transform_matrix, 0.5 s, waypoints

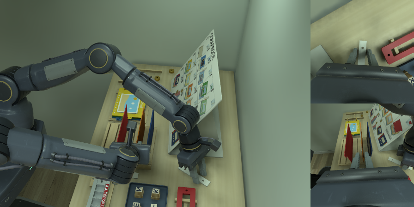R 516 146 141, -15 82 -56, 98 19 1, 15. L 721 190 15, 31 -13 -94, -37 -93 0, 32. Base. Camera 784 -551 966, -21 72 -66, 95 30 2
right matrix: -0.117 0.982 -0.149 0.516 0.547 0.189 0.816 0.146 0.829 0.014 -0.559 0.141; gripper: 0.015
left matrix: 0.875 -0.367 0.314 0.721 -0.344 -0.930 -0.128 0.190 0.340 0.004 -0.941 0.015; gripper: 0.032
base: 0.000 0.000 0.000

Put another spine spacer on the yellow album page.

left matrix: 0.877 -0.363 0.315 0.721 -0.340 -0.932 -0.128 0.189 0.340 0.005 -0.941 0.019; gripper: 0.000
